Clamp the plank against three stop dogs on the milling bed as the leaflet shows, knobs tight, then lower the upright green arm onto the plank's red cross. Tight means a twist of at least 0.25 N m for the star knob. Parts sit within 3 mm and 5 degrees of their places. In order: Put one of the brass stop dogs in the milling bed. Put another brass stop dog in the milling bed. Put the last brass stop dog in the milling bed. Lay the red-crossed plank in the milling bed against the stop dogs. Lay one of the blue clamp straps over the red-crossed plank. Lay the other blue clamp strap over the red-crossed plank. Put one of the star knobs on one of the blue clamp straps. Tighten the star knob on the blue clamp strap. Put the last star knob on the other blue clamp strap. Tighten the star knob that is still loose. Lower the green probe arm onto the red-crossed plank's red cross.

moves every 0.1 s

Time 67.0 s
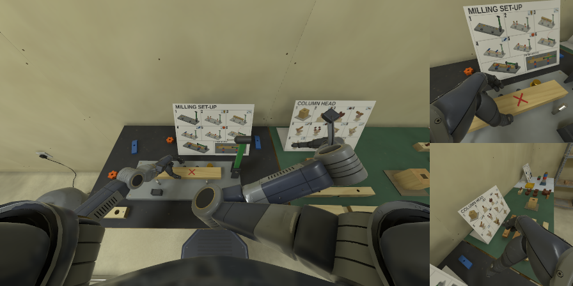C554 R584602324489577563599500517096t515488623i521606624m504606625r487607622l472604602e498601272 L456661328554584499498500400065t515494625i523414626m506414626r490459561l479461555e389603235 E500554

Lr500500502
Lr500500502
Lr500500502l500500502
Lr500500502
Lr500500502
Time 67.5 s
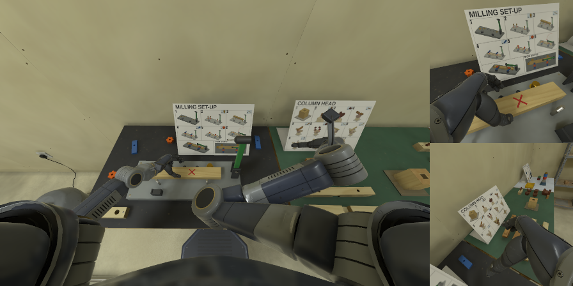C554 R584602324489577563599500517096t515488623i521606624m504606625r487607622l472604602e498601272 L456659328554584499498500400064t515493625i523414626m506414626r490459565l478460559e389603235 E500554

Ll501501501
L502499498
hold
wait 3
Lt500504500i499495500m499512496
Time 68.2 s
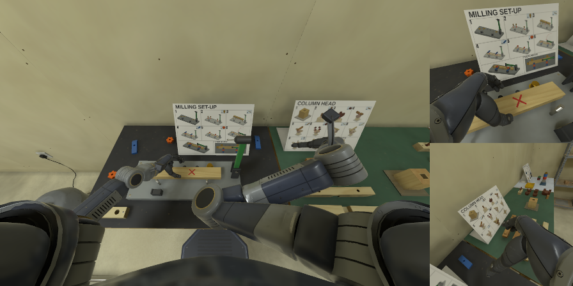C554 R584602324489577563599500517096t515488623i521606624m504606625r487607622l472604602e498601272 L457659328554584499498500400064t515493625i523413626m506414625r490460566l479461560e389603235 E500554

Lt500511500i496487500m499530481
Lt500517499i494484499m500537463
Lt500516498i494487497m501529460
Li495493498m501514471
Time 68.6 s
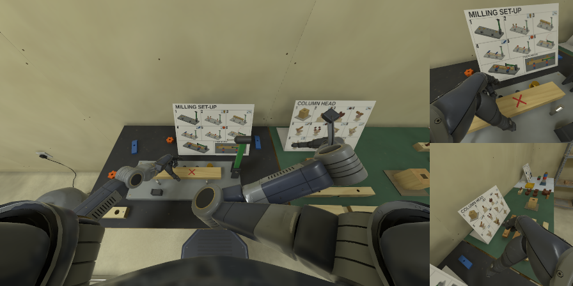C554 R584602324489577563599500517096t515488623i521606624m504606625r487607622l472604602e498601272 L457659328554584499498500400069t515508624i518398625m505452591r490460566l479461560e389603235 E500554

Lt500504499
Lm500502493
Lm500500495
hold
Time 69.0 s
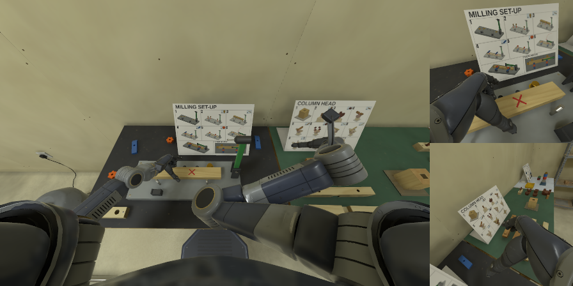C554 R584602324489577563599500517096t515488623i521606624m504606625r487607622l472604602e498601272 L457659328554584499498500400072t515512623i515394624m506457575r490460566l479461560e389603235 E500554

hold
hold
L491500504500494500500t500493502i500506502
L480500510500487500500t500484502i500517502e504504493
L467499517500480500500t500484501e505504492
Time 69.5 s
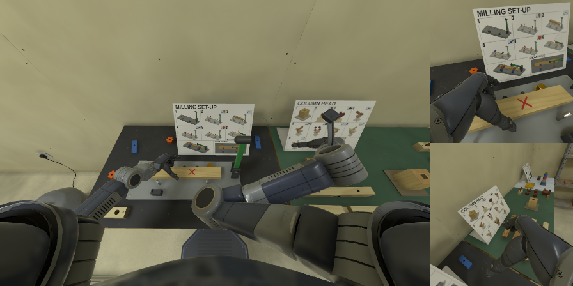C554 R584601324489577563599500517096t515488623i521606624m504606625r487607622l472604602e498601272 L452659330554584504508500400063t515506624i515401625m506457574r490460566l479461560e390604233 E500554

L457499522500474500500t500489500i500512500e510509491
L452499525500470500500t500491499i500509499e514513494
L451499526500468501500i500504500e514515501
L450499527500467501500t500494500i500505500e516518508
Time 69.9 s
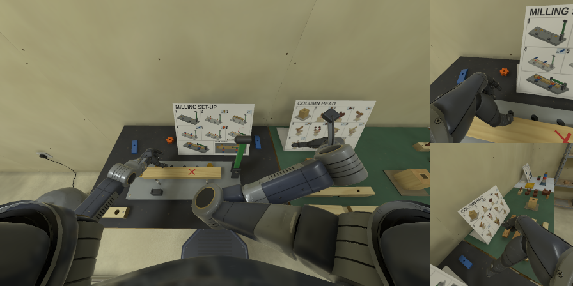C554 R584601324489577563599500517096t515488623i521606624m504606625r487607622l472604602e498601272 L431659342548584526549499413041t515492624i515416625m506457574r490460566l479461560e395609231 E500554

L450499528501467501500t500491500i500507500m500500499l500500499e526526513
L450499529501468501500t500498500i500502500m501500500e538532519
L451499528500468500500t500493500i500506500m500500499r500500499e538529528
L452501526500467500500t500503500i500497500m500500501r500500501e524517537
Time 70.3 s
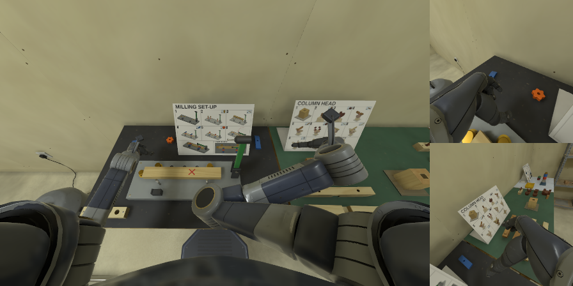C554 R584601324489577563599500517096t515488623i521606624m504606625r487607622l472604602e498601272 L411658355532584544581500441033t515486624i515420625m506457574r490460566l479461559e407620240 E500554

L452502526500467501500e506504544
L451505528500467501500t500504500r500500501l500500501e494493550
L453508528500467501500e491486556
L461516525500469501500e497483556
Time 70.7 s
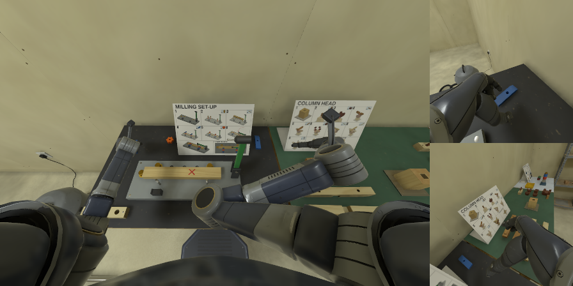C554 R584601324489577563599500517096t515488623i521606624m504606625r487607622l472604602e498601272 L385661369504584554600499493036t515489624i515418625m506457575r490460566l479461560e407618260 E500554

L469524521501472501500e504482555
L482526514501479501500
L494524506500486501500
L500515500500492501500
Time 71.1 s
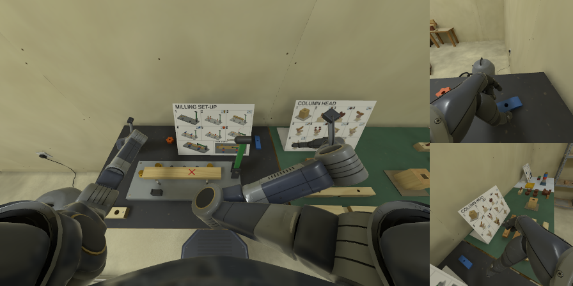C554 R584601324489577563599500517096t515488623i521606624m504606625r487607622l472604602e498601271 L375673375486584552597500526037t515489624i515418625m506457575r490460566l479461560e410612279 E500554

hold
hold
L501499499
Lt500497500i500503500
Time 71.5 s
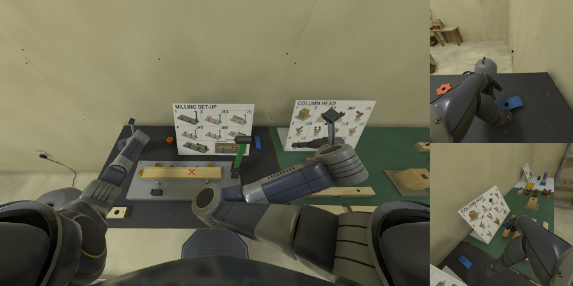C554 R584601324489577563599500517096t515488623i521606624m504606625r487607622l472604602e498601272 L375674375484584552596500528037t515489624i515418625m506457575r490460566l479461560e411612280 E500554

L502503500500501499500t500494500i500505500
L503508500i500505500
L503512500t500495500i500505500
L502512500t500496500i500505500
